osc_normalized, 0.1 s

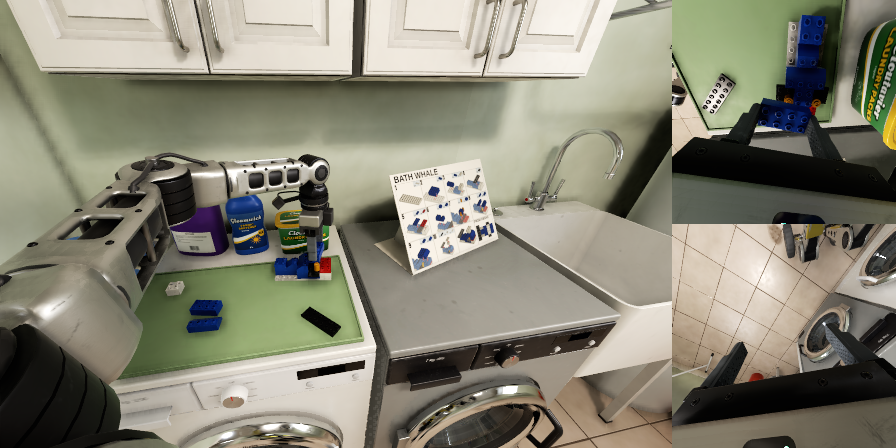R 279 -292 1087, 0 0 -100, 0 100 0, 110. L 515 410 968, -1 -1 -100, 89 46 -1, 62. Base. Head 36 29. Camera 114 54 1332, 71 52 -48, 59 -81 0

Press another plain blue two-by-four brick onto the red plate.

[0.000, 0.000, 0.000, 0.000, 0.000, 0.000, -1.00, 0.069, 0.000, -0.039, -0.001, 0.002, 0.081, 0.05, 0.000, 0.000, 0.000, 0.000, 0.000]
